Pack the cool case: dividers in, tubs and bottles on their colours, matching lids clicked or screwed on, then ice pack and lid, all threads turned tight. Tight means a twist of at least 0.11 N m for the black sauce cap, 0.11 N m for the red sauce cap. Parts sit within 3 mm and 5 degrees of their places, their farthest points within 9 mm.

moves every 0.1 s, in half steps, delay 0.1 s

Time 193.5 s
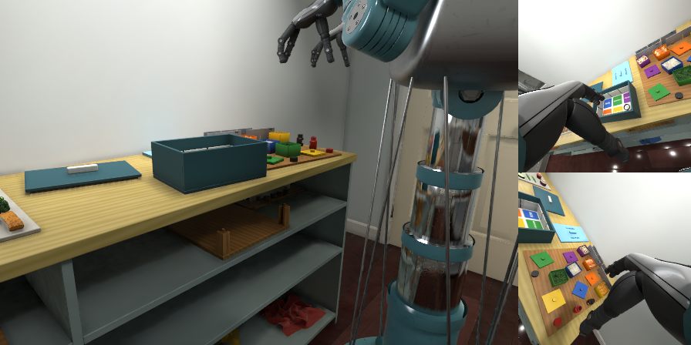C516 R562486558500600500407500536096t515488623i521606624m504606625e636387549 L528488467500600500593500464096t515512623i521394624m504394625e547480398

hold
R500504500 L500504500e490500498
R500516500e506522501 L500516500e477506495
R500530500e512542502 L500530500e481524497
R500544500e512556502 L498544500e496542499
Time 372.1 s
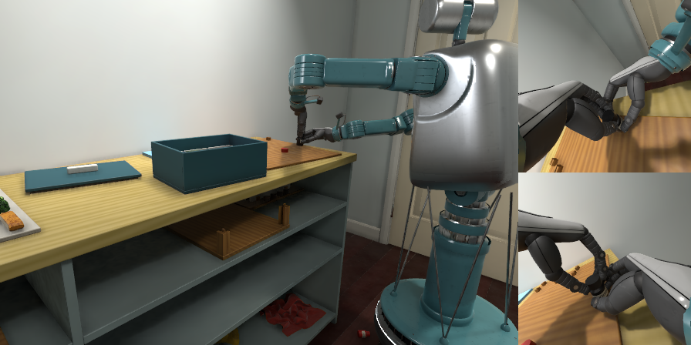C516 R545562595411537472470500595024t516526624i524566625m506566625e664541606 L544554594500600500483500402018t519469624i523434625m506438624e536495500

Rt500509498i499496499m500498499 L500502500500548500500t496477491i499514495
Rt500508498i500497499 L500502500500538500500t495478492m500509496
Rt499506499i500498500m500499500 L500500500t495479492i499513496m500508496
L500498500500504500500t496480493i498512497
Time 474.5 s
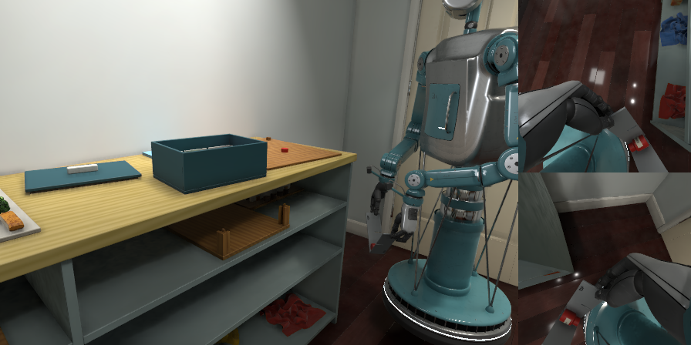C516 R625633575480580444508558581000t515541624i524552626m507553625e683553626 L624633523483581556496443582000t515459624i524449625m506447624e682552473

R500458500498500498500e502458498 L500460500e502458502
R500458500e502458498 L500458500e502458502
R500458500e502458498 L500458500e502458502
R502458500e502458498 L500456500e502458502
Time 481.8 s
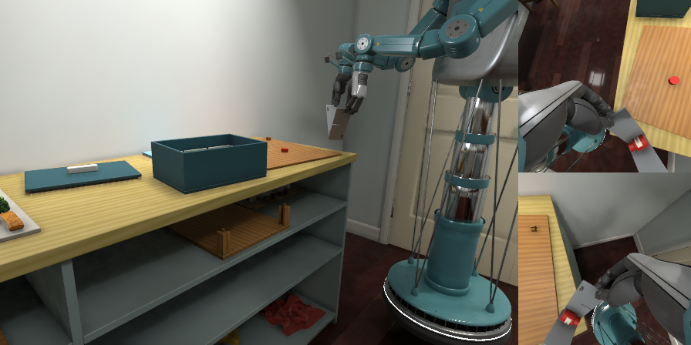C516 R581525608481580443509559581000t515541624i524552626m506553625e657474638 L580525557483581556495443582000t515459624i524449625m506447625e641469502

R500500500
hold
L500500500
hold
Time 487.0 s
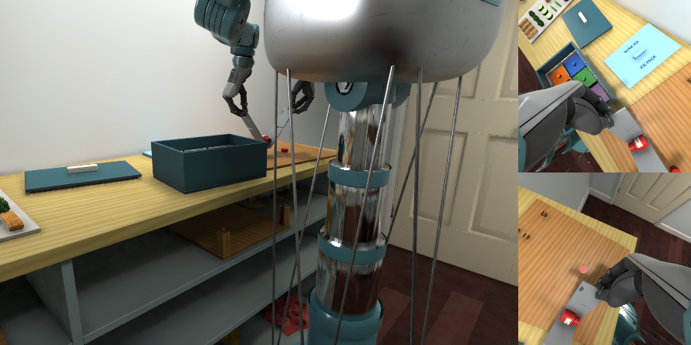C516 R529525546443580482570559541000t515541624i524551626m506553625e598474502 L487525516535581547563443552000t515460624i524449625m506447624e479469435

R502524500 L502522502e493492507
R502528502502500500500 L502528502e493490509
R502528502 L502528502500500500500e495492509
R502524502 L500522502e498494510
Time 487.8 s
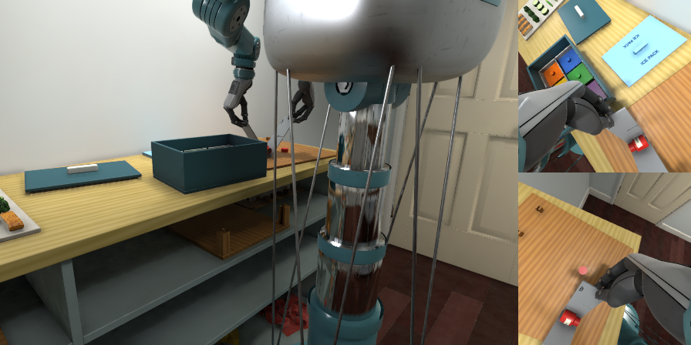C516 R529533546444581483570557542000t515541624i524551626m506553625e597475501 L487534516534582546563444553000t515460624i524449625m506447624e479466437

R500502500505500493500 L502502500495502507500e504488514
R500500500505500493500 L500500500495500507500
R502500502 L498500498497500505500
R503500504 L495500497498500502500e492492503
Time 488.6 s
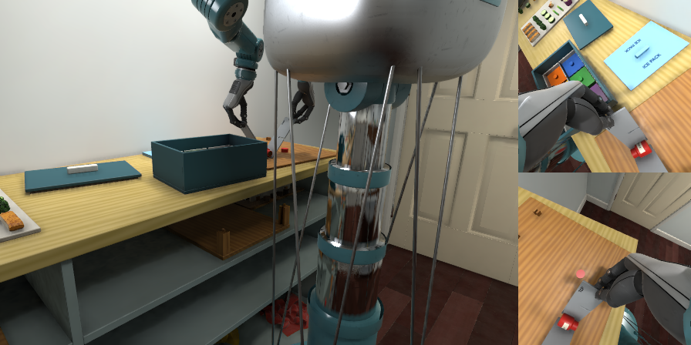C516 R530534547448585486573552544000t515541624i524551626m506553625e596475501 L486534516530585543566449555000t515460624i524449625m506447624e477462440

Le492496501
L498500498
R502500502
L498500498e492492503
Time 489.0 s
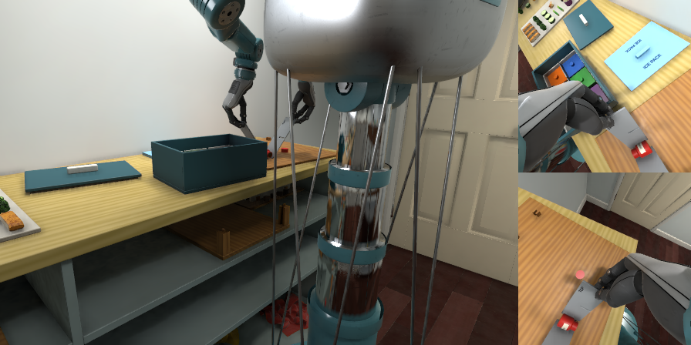C516 R531534547448584486573552544000t515541624i524551626m506553625e597475501 L486534515530585543566449555000t515460624i524449625m506447624e476462440

Le491490505
hold
Le494494503
R502500502 L498500498
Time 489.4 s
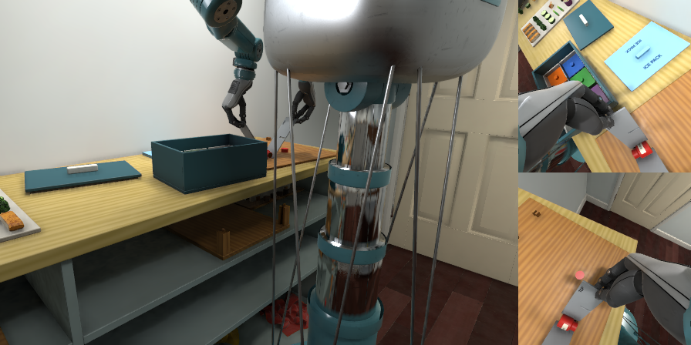C516 R531534547448584486573552544000t515541624i524551626m506553625e597475501 L486534515530585543566449555000t515460624i524449625m506447624e474460441

hold
R500500500t511546468i490469480
hold
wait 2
R500500500 Le497494505
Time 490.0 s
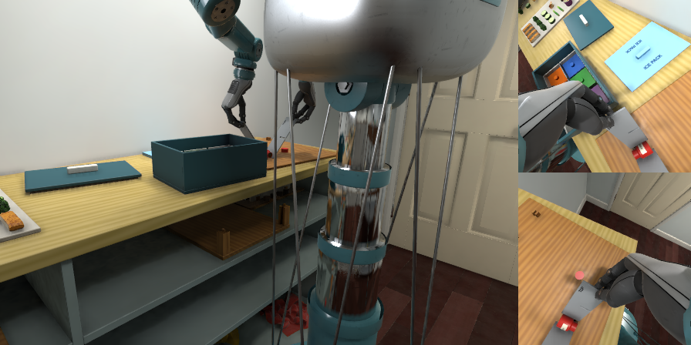C516 R531534548448585486573552544000t515541624i524551626m506553625e597475501 L485534515530585543566449555000t515460624i524449625m506447624e473460441

R502500502
R505498503 L496498499
R507494505 L493494495
R511482508500502498500 L486480490
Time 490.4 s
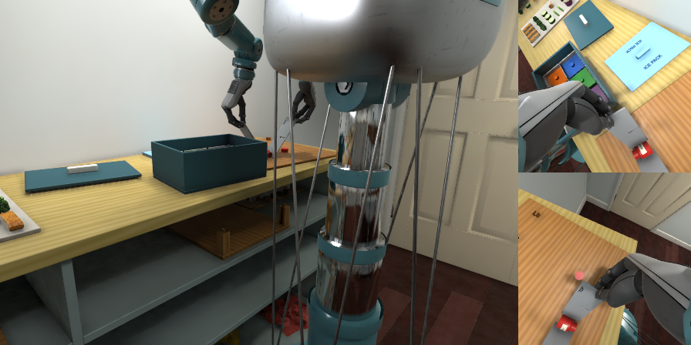C516 R532534548448585486573552544000t515541624i524551626m506553625e597475501 L485534515530585543567449555000t515460624i524449625m506447624e473459441

R516466512497504496500 L482466489498500498500
R518440515 L476452491496508499500
R517424516 L476444500496518503500e462472500
R511434506505492503500 L477438509497528505500e467462509
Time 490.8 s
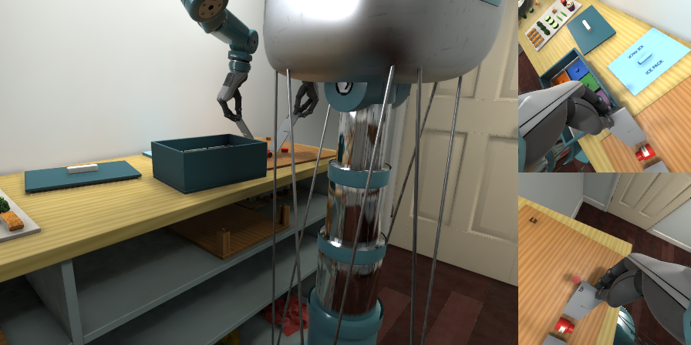C516 R534529550450585486575551542000t515541624i524551626m506553625e599473503 L482529513531586542567449555000t515460624i524449625m506447624e467458439

R503454493511484508500 L480436515495536507500
R498476484516476514500 L483440519495538509500
R493488483518472515500 L487446518496538511500
R493494481521472517500 L490454516498538512500
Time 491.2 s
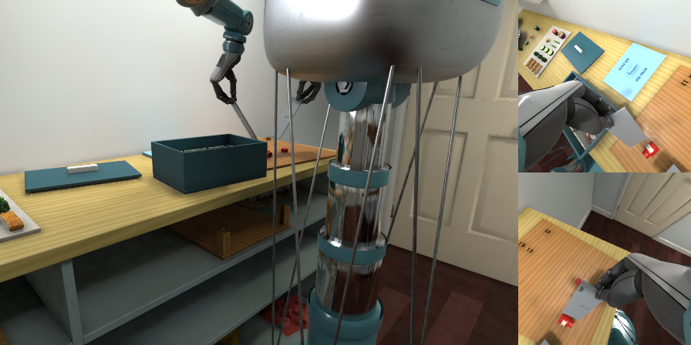C516 R536516550447584487569551550000t515541624i524551626m506553625e606472504 L478516515535588532579454541000t515460624i524449625m506447624e461450441

R493494481521472517500 L494460513498538514500
R493494481521472517500 L494464513498538514500
R493494481521470517500e551494486 L496464513498538512500
R493494481521470519500e549492487 L497472509500538512500
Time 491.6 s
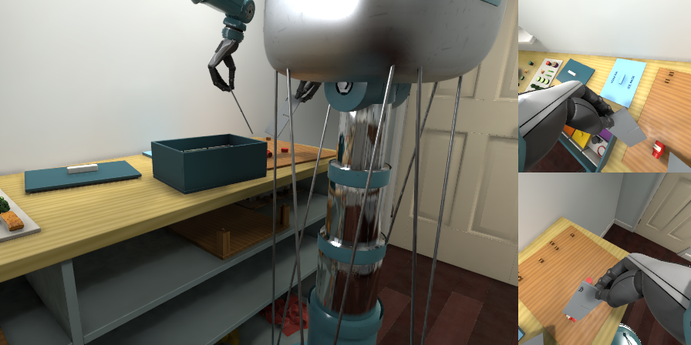C516 R534515546440579487548549573000t515541624i524551626m506553625e615473500 L476506518533592519592464515000t515460624i524449625m506447624e459444444

R493494481521472519500e546492485 L498478502504538512500
R491494483521472517500 L497486496506538511500
R491494481521472517500 L497490492506538511500
R493494483521472517500 L499492490505538509500e471488480
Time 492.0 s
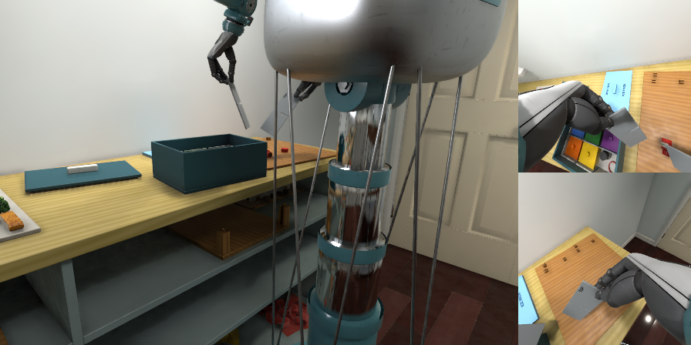C516 R532513542433573486526541588000t515541624i524551626m506553625e625472497 L475501518529595512595472488000t515460624i524449625m506447624e456441442

R493496483519472517500 L499492490505538509500e471486480
R493494483519470517500 L499492490505538509500
R493496481521470517500 L499492490505538509500
R491494483521472519500 L499492490505538509500t508455470m498523485
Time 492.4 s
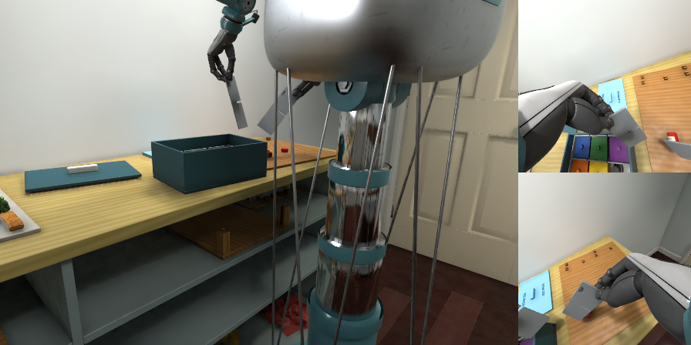C516 R530512538428567481502529596000t515541624i524551626m506553625e632469495 L474500516525596508590480461000t515460624i524449625m506447624e450439438

R491494483521472519500 L499492490506538511500
R494494485521472517500 L499492490506540511500
R493496483518474515500 L499492490505540509500
R494496487516478514500 L498494486505538507500e472484474
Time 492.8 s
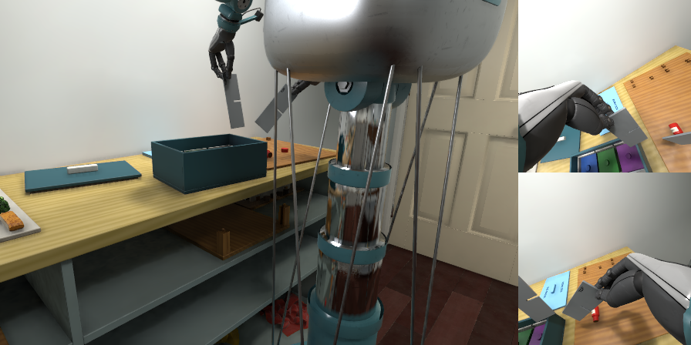C516 R528510534425561476479513597000t515541624i524551626m506553625e636466495 L474498514519598506576489436000t515460624i524449625m506447625e445437433

R494496489512482510500 L495496482507538507500
R497496492509488507500 L492498477507538503500
R497496496505492505500 L490500473506540501500
R500500498503496504500 L490502471506540501500
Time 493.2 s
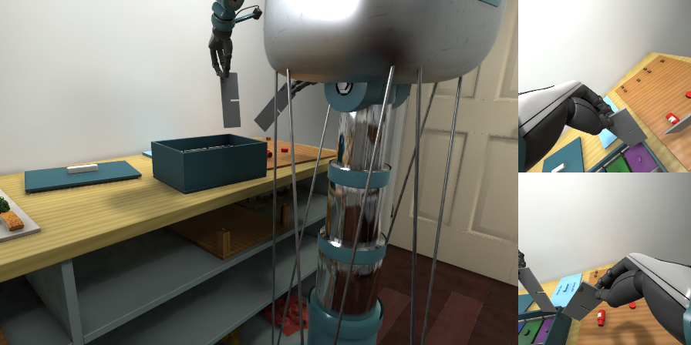C516 R527510532424558472467502594000t515541624i524551626m506553625e638463497 L473497511516599506559495419000t515460624i524449625m506447625e438435427

L490502471506540501500
L490502471506540501500
L490502471506540501500e478480461
L492504471506540501500e481476466
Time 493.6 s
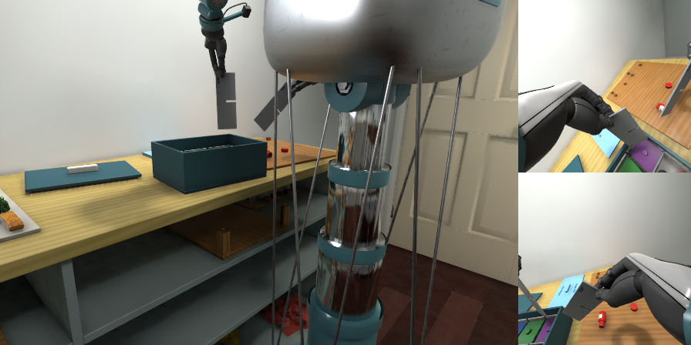C516 R527509531423557471464499593000t515541624i524551626m506553625e638463498 L471498504517598506529500404000t515460624i524449625m506447625e433433417

L490502471506538501500
L490504471504538501500
L490504473504540499500
L491510479504542499500
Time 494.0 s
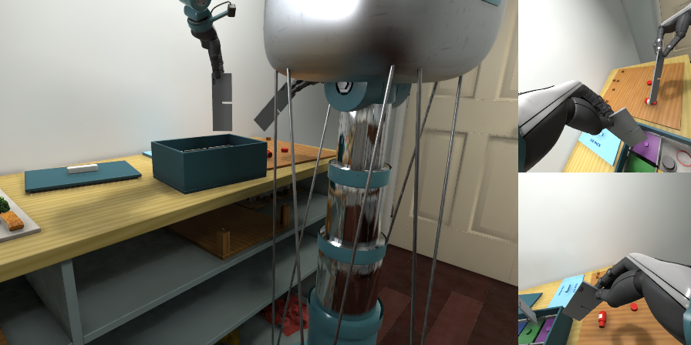C516 R527509531423557471464500593000t515541624i524551626m506553625e638463498 L469498498517598505501505400000t515460624i524449625m506447625e429428410

L490514487504540499500
L491516493504538499500
R500500500 L491514493504538497500
L491514491504538497500
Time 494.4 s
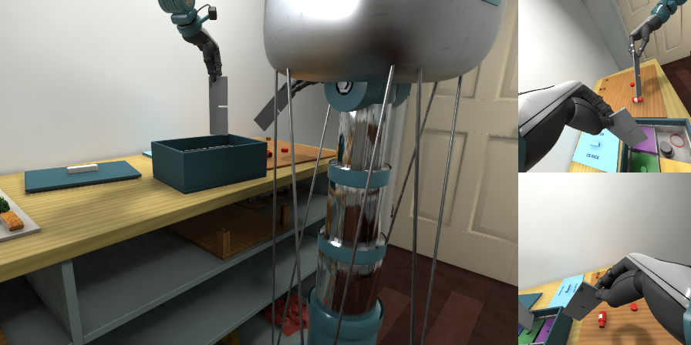C516 R527509531423557471464500593000t515541624i524551626m506553625e638463498 L467501495519598503473508404000t515460624i524449625m506447625e428422411

L492518489504540497500
L495522495504540499500
R500500500 L500526500502540500500
L503526504502534500500
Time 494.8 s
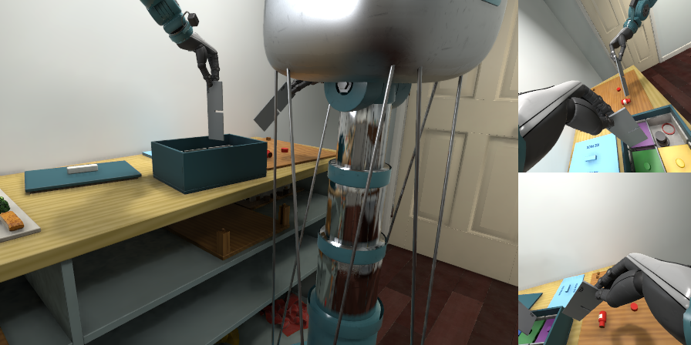C516 R527509531423557471464500593000t515541624i524551626m506553625e638463498 L465504493521598500451511413000t515460624i524449625m506447625e430433410

L505524503502528500500
L502518502500520500500
L502512500500514500500
L500506500
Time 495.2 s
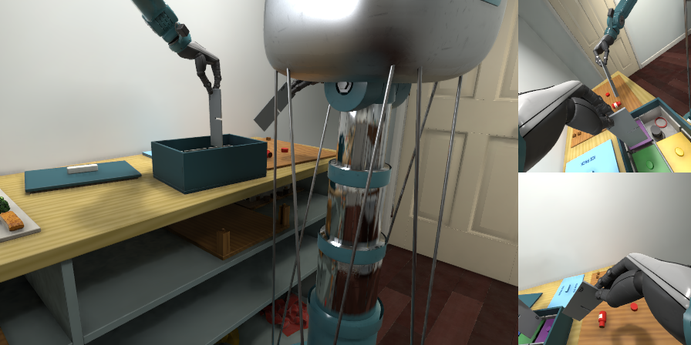C516 R527509531423557471464500593000t515541624i524551626m506553625e638463497 L466509494521598497432512428000t515460624i524449625m506447625e434439414

hold
hold
L500510500499498504500
Rm499478486 L500522500499498506500
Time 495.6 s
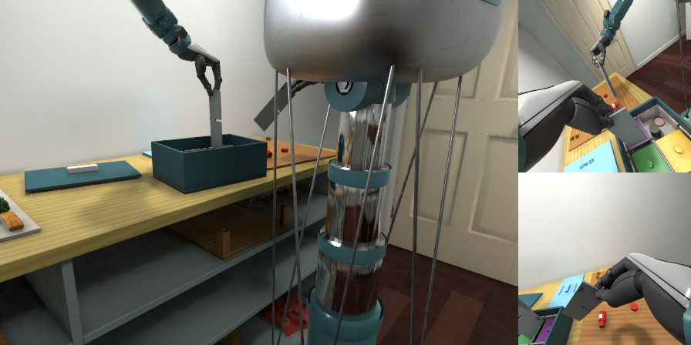C516 R527509531423557471464500593000t515541624i524551626m506553625e638463497 L466510494521598496430512430000t515460624i524449625m506447625e434440415

L500530500
L500534500500498502500t509456470m498524484
L502538502
L503542504498500502500
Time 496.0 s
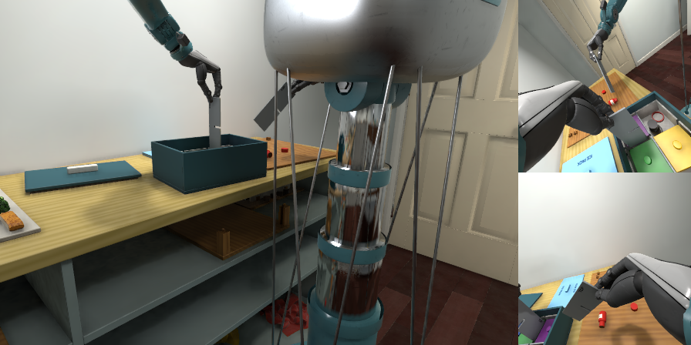C516 R527509531423557471464500593000t515541624i524551626m506553625e638463497 L466516494518598496430510429000t515460624i524449625m506447625e436442416

L505542503
L505534505499500504500e515510516
L505522503e508504513
L503512504
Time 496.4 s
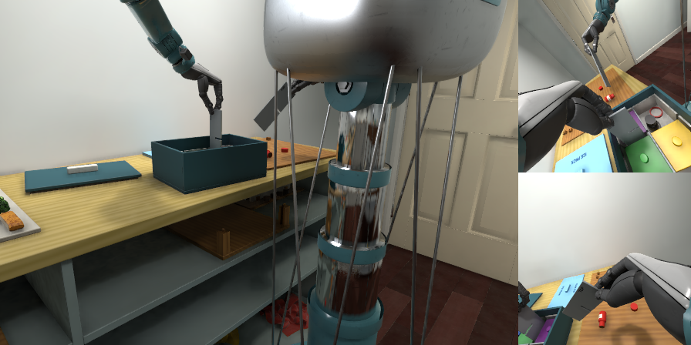C516 R527509531423557471464500593000t515541624i524551626m506553625e638463497 L466524494516599495430508429000t515460624i524449625m506447625e439446419

L500508500
L500504500
hold
L500502500498500500500
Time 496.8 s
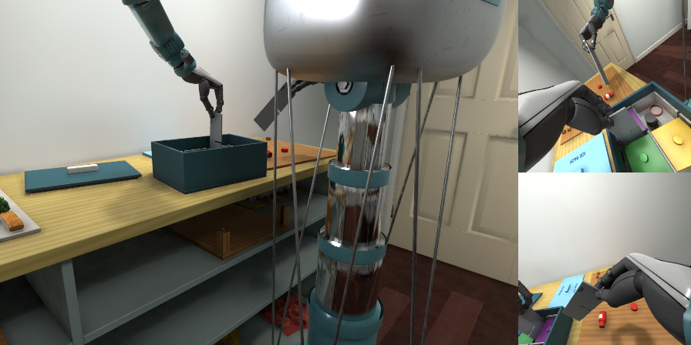C516 R527509531423557471464500593000t515541624i524551626m506553625e638463497 L467526495516599495430507429000t515460624i524449625m506447625e440447420

hold
hold
L502500500t507464481i493522488m499518489
Lt502487496i498508497m500507497
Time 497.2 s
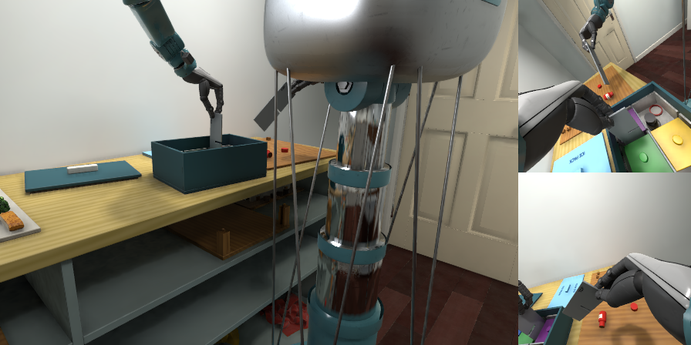C516 R527509531423557471464500593000t515541624i524551626m506553625e638463497 L467526495515599494430507429000t515460624i524449625m506447625e440447420

L500500500t500501500i500499500m500499500
hold
Lt500501499i499498499m499498499
L500498500t500501500i500498500m500498500
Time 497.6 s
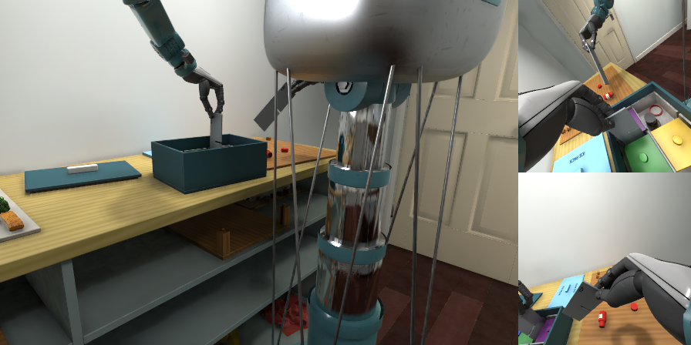C516 R527509531423557471464500593000t515541624i524551626m506553625e638463497 L467526495515599494430506429001t515462624i525447626m506446625e440447420

L500488500t500505500i500493500m500494500
L500478500t500507500i500491500m500493500
L500474500500494498500t500505500i500493500m500495500
L500472500499488494500i500497500
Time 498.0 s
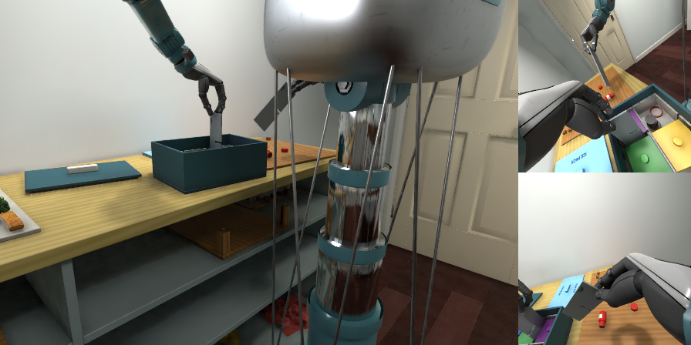C516 R527509531423557471464500593000t515541624i524551626m506553625e638463497 L467524495515599494430507429011t514467624i524441625m506440625e439446420

L505468503500480488500t501500500m501499500
L511466508500474484500
L522474515499470482500
L532482522499466482500e493494495
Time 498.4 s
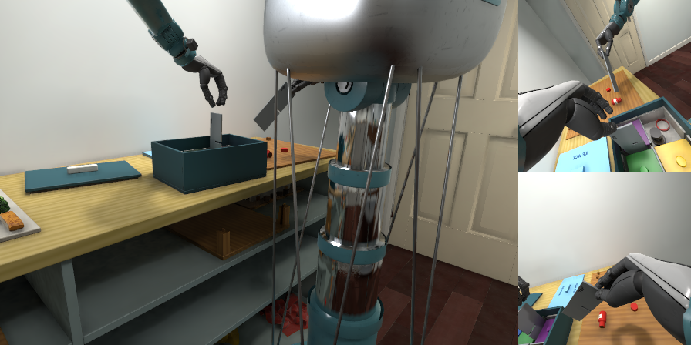C516 R527509531423557471464500593000t515541624i524551626m506553625e638463497 L469517496525597497443512419016t515469624i524438625m506438625e436443416

L538488525499464482500
L538486525499464482500
L538486523499466480500
L538488523499466480500
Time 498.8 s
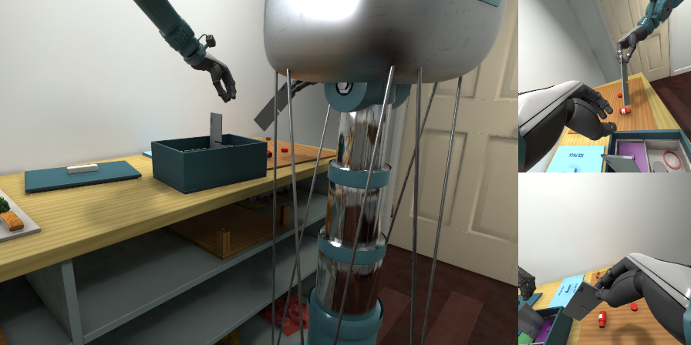C516 R527509531423557471464500593000t515541624i524551626m506553625e638463498 L476514501536593503464516408016t515469624i524438625m507437625e435442415

L537496521499466482500
L537500521499464482500
L535504519499464480500
L531506520499466480500e518464552
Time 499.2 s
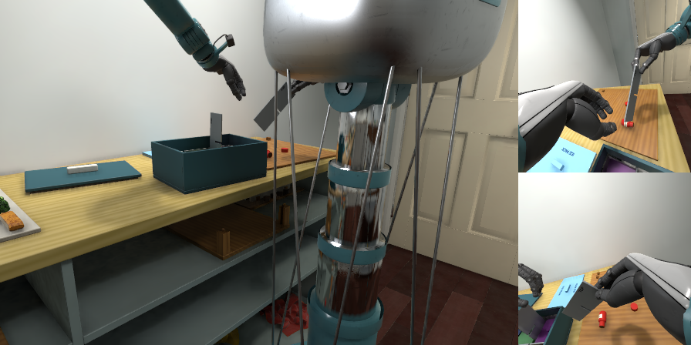C516 R527509531423557471464500593000t515541624i524551626m506553625e638463498 L485512506548587514494519402016t515469624i524438625m507437625e436437420

L529508518499466480500e521480543
L531510518499464482500e524492541
L531512518499464482500e525502535
L531510518499466482500
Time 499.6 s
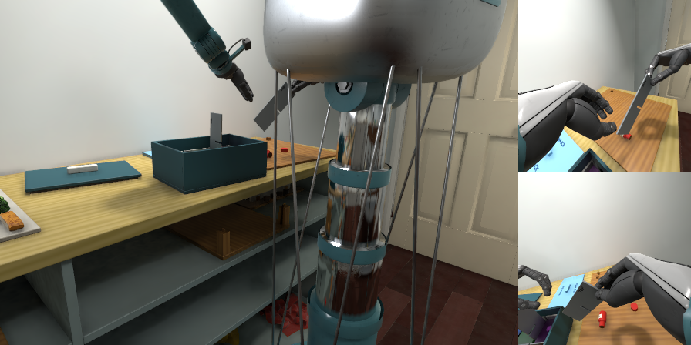C516 R527509531423557471464500593000t515541624i524551626m506553625e638463498 L491514510554580525518517403016t515469624i524438625m507437625e440432430

L531510518497466482500
L531512516498468484500
L526512512500472486500
L522508511500478488500
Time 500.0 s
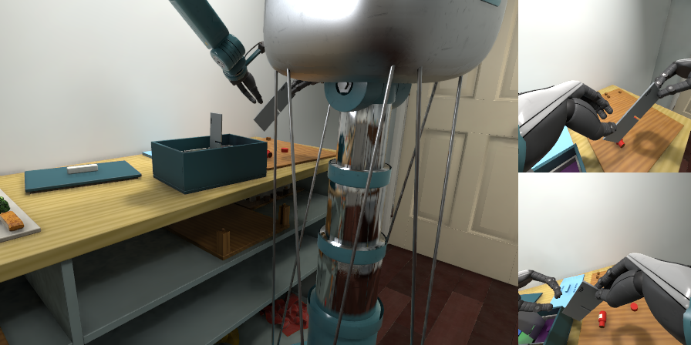C516 R527509531423557471464500593000t515541624i524551626m506553625e638463497 L498516514556573538546511412016t515469624i524438625m507437625e445436435

L515504508499484492500
L511502506499490494500
hold
hold
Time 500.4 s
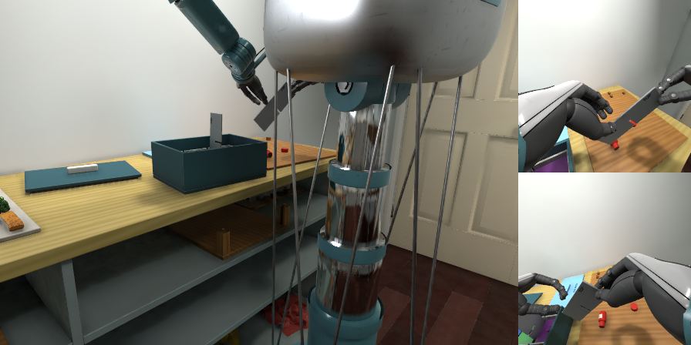C516 R527509531423557471464500593000t515541624i524551626m506553625e638463498 L501517516556570544555508417016t515469624i524438625m507437625e449439437

hold
L505510507t500498500i499501500e508516499
L512518514t501492498i499504499m500503499e514530496
L516518512t500498500i500502500m500501500e514532496
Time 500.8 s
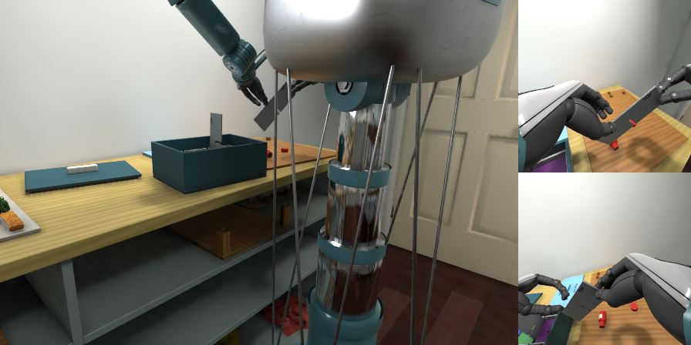C516 R527509531423557471464500593000t515541624i524551626m506553625e638463498 L502518517556570544555508417015t515467624i524438625m507438625e449440437

L513514508t501491498i499505499m500504499e512524496
L509508505t499500501i500503500m500503501e507518495
L505504503t499499501i500504500m500503501e503514493
Lt499500501m500503501
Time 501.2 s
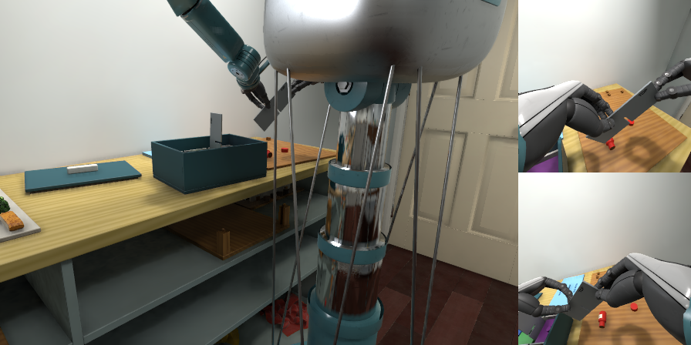C516 R527509531423557471464500593000t515541624i524551626m506553625e638463497 L505521518557570544555508417005t516462623i523443625m507441625e452446436

Lt500497500i500504500m500505500
Lt500496500i500504500m500505500
Lt500501500i500499500m500505500
Rt511545469i490468479 Lt502485494i499506497m499506496
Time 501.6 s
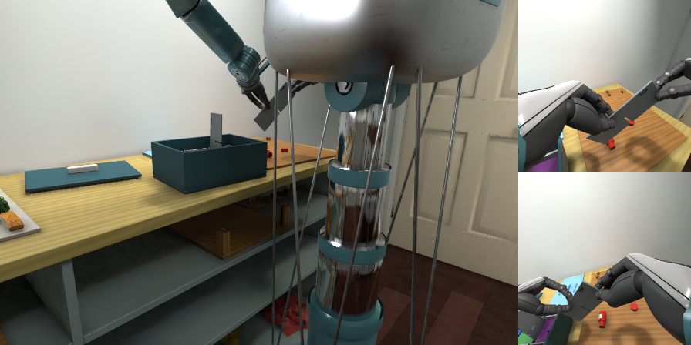C516 R527509531423557471464500593000t515541624i524551626m506553625e638463498 L504521519556570544555508417001t515462625i524446626m507446626e452447435

Lt505466482i496516492m498515490
Lt508453467i494524487m498522484
Lt508454467
Lt508455468i495524487m497523485
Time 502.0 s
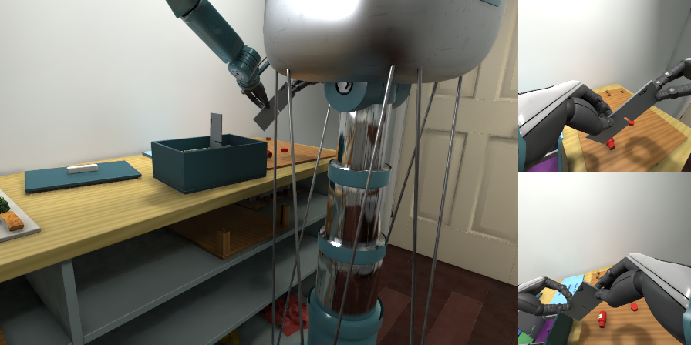C516 R527509531423557471464500593000t515541624i524551626m506553625e638463498 L504521519556570544555508417000t515459623i522447624m507447625e452447435

hold
Lm498523484
Rt505526488i495483492m499488494
Rt501500500i500499500m500499500
R500498500t500499500i500501500m501501500
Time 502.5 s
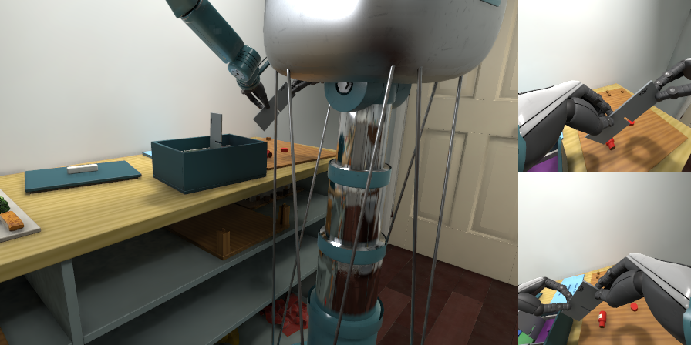C516 R527509531423557471464500593000t515540624i524552626m504553625e638463497 L504521519556570544555508417000t515458623i524447625m506447625e452447435

Rt501499500i500501500m501502500
Rt501500499i500502499m500502499
Rt501499499i500502499m500502499
R505496503t500493500i500511499m500507500
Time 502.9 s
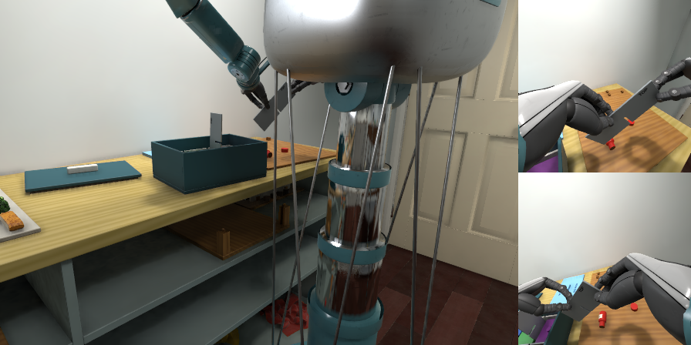C516 R527509531423557471464500593002t515537624i524554626m505555625e638463498 L504521518556570544555508417000t516458623i524447625m506447625e452447435

R511488506t500492501i499510500m501506501
R513484508502496500500t500496501i500506501 L498496498500502502500
R513484508506492499500i500501500 L495490497501508506500
R509484507510486499500i500499500 L491484493501514510500
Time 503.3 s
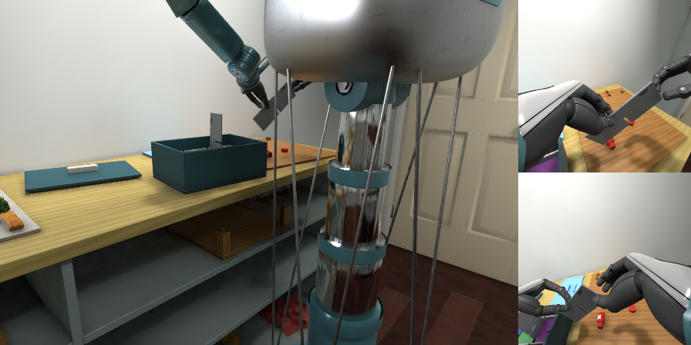C516 R529507532424557470463499593017t515531625i524564626m506562625e639460499 L504520518556570544554508416000t516458623i524447625m506447624e451447435

R507486505514478498500 L486474490502522514500
R500490502518472497500 L482468487502526516500
R491496497520470497500 L480464485503530520500
R485502492520468499500 L477464483503532520500
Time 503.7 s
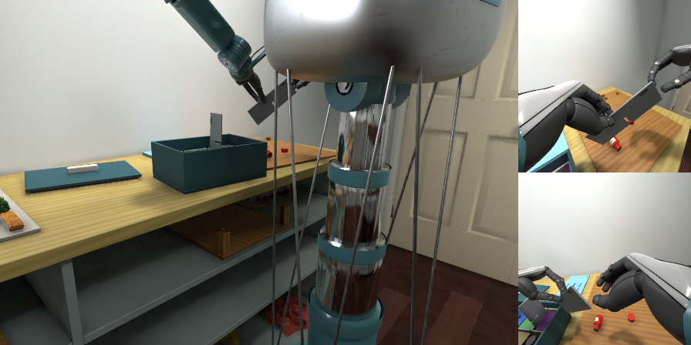C516 R530504533430562465448490585016t515531625i524563626m506562625e640450508 L501515516555575536539515409000t516458623i524447625m506447624e447440435

R480504489522466499500 L475462480503534520500
R480504489522466497500 L470464474503534520500
R480504487522466497500 L465466469505534521500
R482504487522466497500 L463468467505532521500
